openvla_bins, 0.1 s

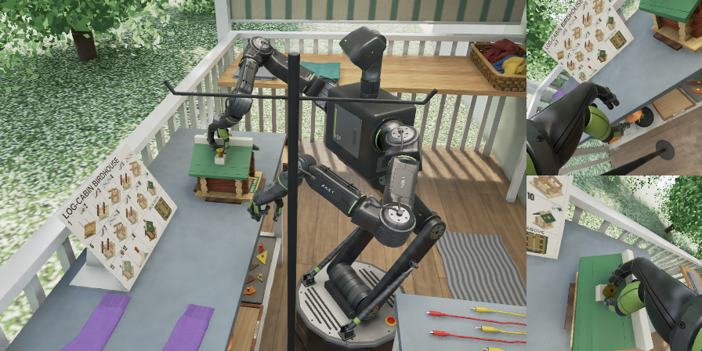R -158 -99 1567, 4 85 52, -79 -29 54, 31, tips 15 24 124, 24 70 125, 7 69 125, -10 40 65, -22 39 59. L 11 128 1333, 2 87 50, 99 7 -15, 37, tips 15 -21 124, 24 -73 125, 7 -73 125, -10 -40 66, -21 -39 60. Base. Camera 942, -3 -85 -53

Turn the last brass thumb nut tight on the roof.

128 128 128 126 92 106 81 128 128 128 128 128 128 128 128 128 128 128 128 128 128 128 128 128 128 128 128 128 98 128 128 128 128 128 128 128 128 128 128 128 128 128 128 128 128 128 128
